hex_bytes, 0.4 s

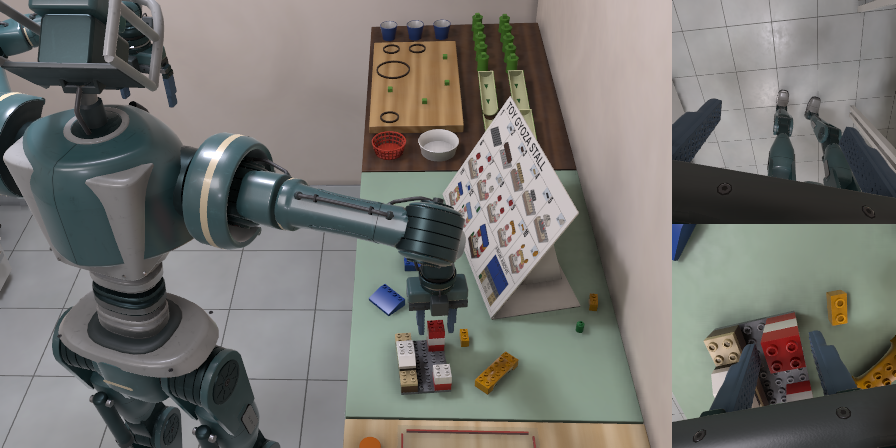R 124 1195 1061, 0 100 0, 100 0 3, 46. L -463 904 1498, 0 100 0, 93 0 -38, 110. Base. Camera 1257, -4 65 76, 100 6 0

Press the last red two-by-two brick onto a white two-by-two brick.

808800718800801839917800800800800800800000800800800
